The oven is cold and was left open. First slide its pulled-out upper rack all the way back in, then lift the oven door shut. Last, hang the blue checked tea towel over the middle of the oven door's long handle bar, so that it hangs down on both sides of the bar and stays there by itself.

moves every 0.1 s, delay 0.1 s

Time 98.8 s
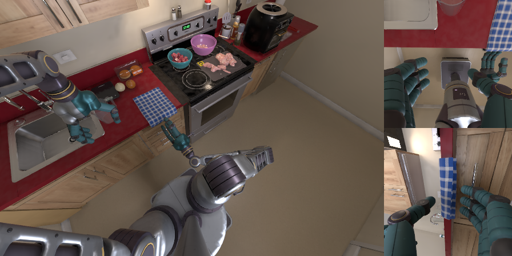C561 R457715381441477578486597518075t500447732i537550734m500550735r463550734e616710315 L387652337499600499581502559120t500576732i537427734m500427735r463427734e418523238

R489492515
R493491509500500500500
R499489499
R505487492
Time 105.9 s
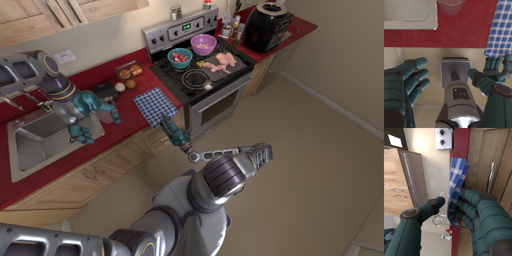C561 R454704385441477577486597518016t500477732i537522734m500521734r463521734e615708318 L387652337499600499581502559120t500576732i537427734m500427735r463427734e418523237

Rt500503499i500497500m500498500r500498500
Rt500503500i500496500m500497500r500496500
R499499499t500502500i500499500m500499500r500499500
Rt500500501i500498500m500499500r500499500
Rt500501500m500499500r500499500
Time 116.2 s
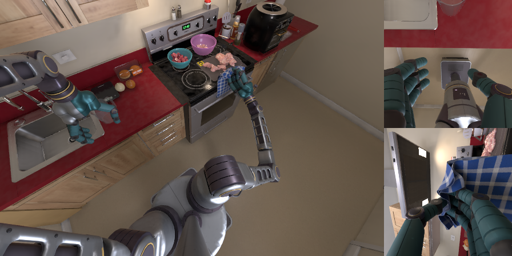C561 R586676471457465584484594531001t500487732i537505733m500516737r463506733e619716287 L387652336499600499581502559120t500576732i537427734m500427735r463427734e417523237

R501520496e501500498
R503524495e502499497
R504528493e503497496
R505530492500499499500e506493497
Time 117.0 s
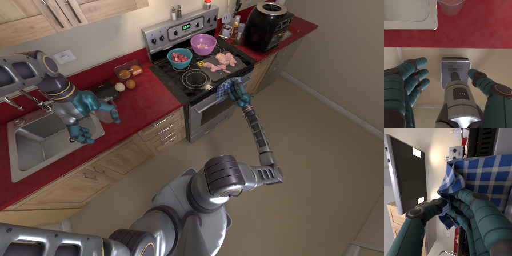C561 R589702467454467582484594529001t500487732i537505733m500516737r463506733e624711286 L387652336499600499581502559120t500576732i537427734m500427735r463427734e417523237

R512525484495496497500e521473500
R516521479494496496500
R518519476494496496500
R518520476495496496500
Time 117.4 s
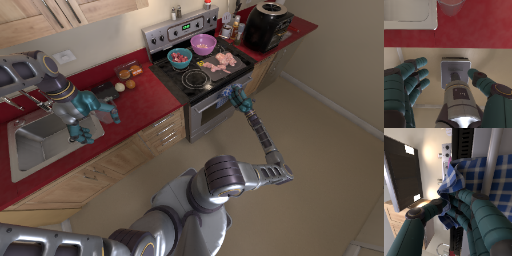C561 R595713460449473582486596522001t500487732i537505733m500516737r463506733e631702282 L387652336499600499581502559120t500576732i537427734m500427735r463427734e417523237

R516523478496496496500
R513527481497496497500
R511530485498497498500
R508533488498498498500
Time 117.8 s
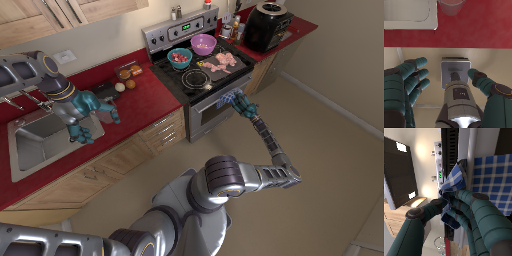C561 R601725451444480580489598516001t500487732i537505733m500516737r463506733e633699280 L387652337499600499581502559120t500576732i537427734m500427735r463427734e417523237

R505534491498498499500e492511509
R501535496
R497535501e489513521
R494534505e489509525
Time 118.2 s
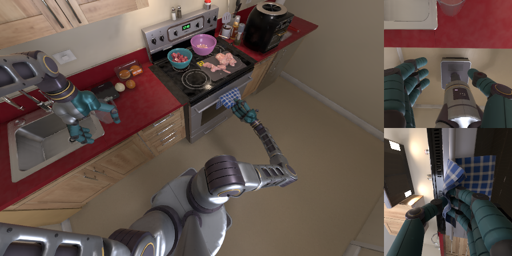C561 R603741448442482579489598515001t500487732i537504733m500516737r463506733e629704286 L387652337499600499581502559120t500576732i537427734m500427735r463427734e417523237

R493532507499500499500
R494524506
R496516504
R498506501e499501507
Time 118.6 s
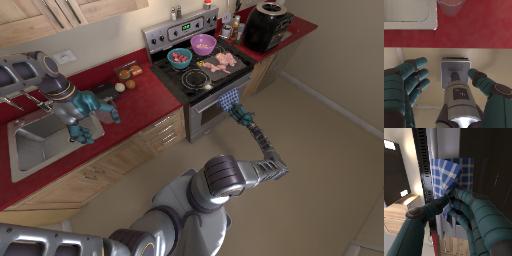C561 R601754451441482579489598515001t500487732i537504733m500516737r463506733e624708294 L387652336499600499581502559120t500576732i537427734m500427735r463427734e417523237

R499500500e501498503
Re502498500
hold
hold
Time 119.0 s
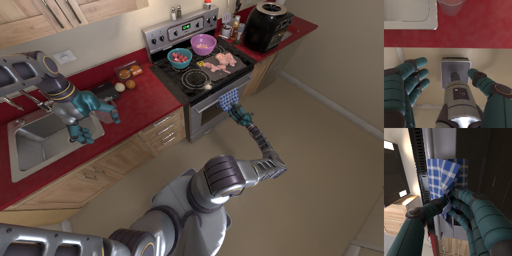C561 R601756452442483579490598514001t500487732i537504733m500516737r463506733e625707294 L387652336499600499581502559120t500576732i537427734m500427735r463427734e417523237

hold
hold
hold
R500498499501500500500
Rt500509496i500499500m500489496
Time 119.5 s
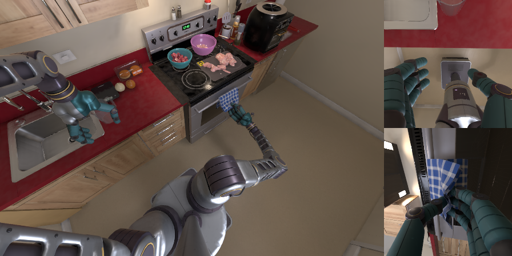C561 R601756452442483579490598514001t500487732i537504733m500516737r463506733e625707295 L387652336499600499581502559120t500576732i537427734m500427735r463427734e417523237

R499500499t500501498i500507501m500497497r500507501
R499501499t500483500i500524503m500513498r500523502
R500502498t500478499i500532501m500514497r500534501
R501503498500501500500t500475500i500524500m500525499
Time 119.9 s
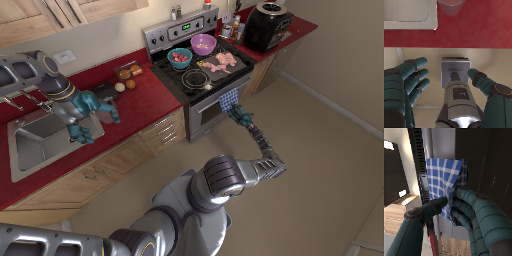C561 R600757451442482579490598514020t500476732i537523735m500524735r463524735e624708295 L387652336499600499581502559120t500576732i537427734m500427735r463427734e417523237

R503503495499501499500t500478500i500520500m500519500r500519500
R505503492498500498500
R508504488496500497500
R509505486496500497500t500497500r500501500
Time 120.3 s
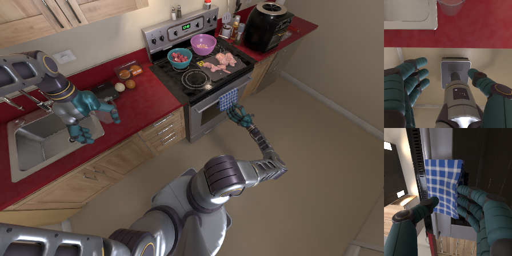C561 R602760449442486580492599511059t500455732i537542735m500543735r463543735e626707292 L387652336499600499581502559120t500576732i537427734m500427735r463427734e417523237

R513503482496500497500
R516502478496499497500
R521499471497499497500
R525497465497499497500
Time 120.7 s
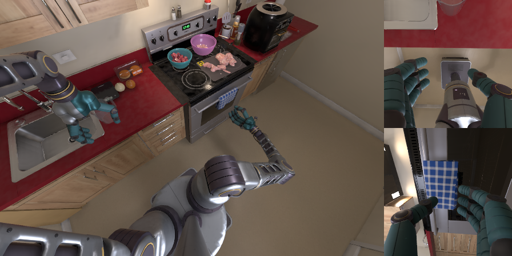C561 R609762439442493581496600506060t500455732i537542735m500543735r463543735e631701283 L387652336499600499581502559120t500576732i537427734m500427735r463427734e417523237

R528497462497499498500e512485475
R526497464497499498500e510487479
R519498473e506490487
R511497483499498499500e503494495
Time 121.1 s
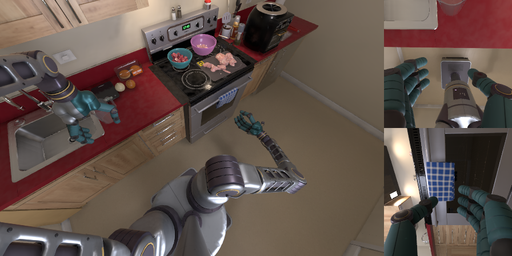C561 R620762425442499582499600501060t500455732i537542735m500543735r463543735e636695272 L386652337499600499581502559120t500576732i537427734m500427735r463427734e417523238

R505498493e500499501
R502497498e500500504
hold
hold
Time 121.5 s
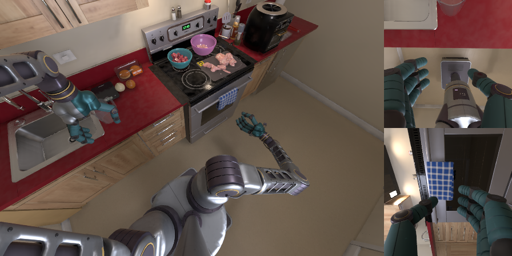C561 R621762423441500581500600500060t500455732i537543735m500543735r463543735e637694272 L387652337499600499581502559120t500576732i537427734m500427735r463427734e417523238

hold
R500498499
hold
hold
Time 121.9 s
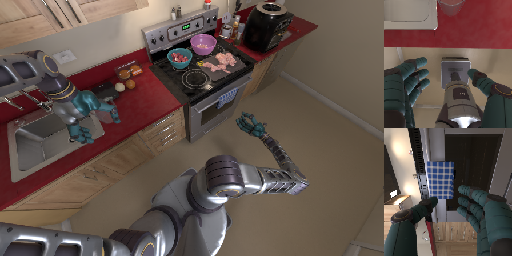C561 R621762423441500581500600500060t500455732i537543735m500543735r463543735e637694272 L386652337499600499581502559120t500576732i537427734m500427735r463427734e417523238

hold
hold
hold
hold
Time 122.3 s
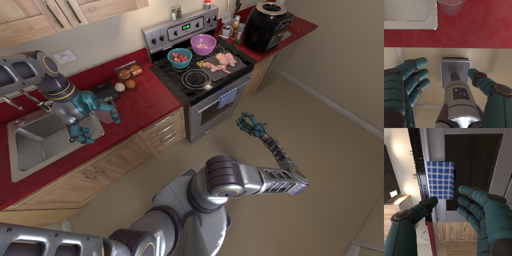C561 R621762423441500581500600500060t500455732i537543735m500543735r463543735e636694272 L386652337499600499581502559120t500576732i537427734m500427735r463427734e417523238

hold
hold
hold
hold
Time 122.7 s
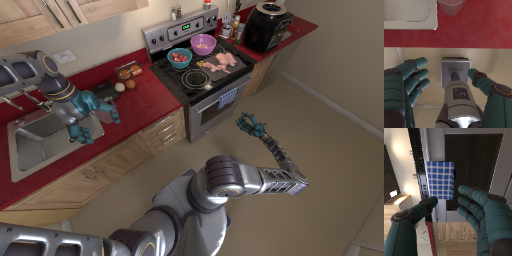C561 R621762423441500581500600500060t500455732i537543735m500543735r463543735e636694272 L386652337499600499581502559120t500576732i537427734m500427735r463427734e417523238

hold
hold
hold
hold
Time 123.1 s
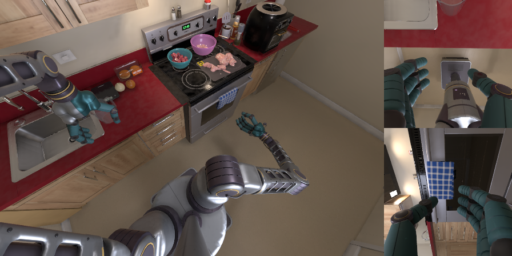C561 R621762423441500581500600500060t500455732i537543735m500543735r463543735e636694272 L386652337499600499581502559120t500576732i537427734m500427735r463427734e417523238

hold
hold
hold
hold
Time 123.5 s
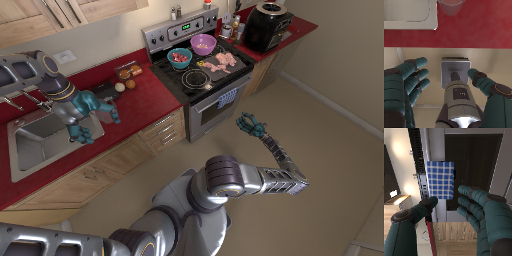C561 R621762423441500581500600500060t500455732i537543735m500543735r463543735e636694272 L386652337499600499581502559120t500576732i537427734m500427735r463427734e417523238

done
